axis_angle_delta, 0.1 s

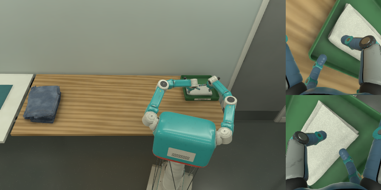R 733 -177 105, 53 -4 -85, -84 -7 -53, 36, tips 0 -25 123, 94 0 111, 0 24 123, -96 0 108. L 632 19 132, 57 11 -81, 81 8 58, 40, tips 0 26 123, 96 0 108, 0 -27 123, -96 0 108. Base. Camera -1046 112 1643, 69 14 -71, 24 -97 4

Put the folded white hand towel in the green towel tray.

right position: 0.1 0.1 0.2; rotation: 0.66 0.74 -0.14 0.6; gripper: 3.6; thumb: 0.0 0.0 0.0; index: 0.2 0.0 -0.3; middle: 0.0 0.0 0.0; ring: 0.1 0.0 0.1
left position: -1.6 1.3 0.5; rotation: -0.14 0.94 0.32 3.3; gripper: 4.0; thumb: 0.0 0.1 0.0; index: 0.0 0.0 0.0; middle: 0.0 -0.1 0.0; ring: -0.1 0.0 0.0
base: 0.0 0.0 0.0
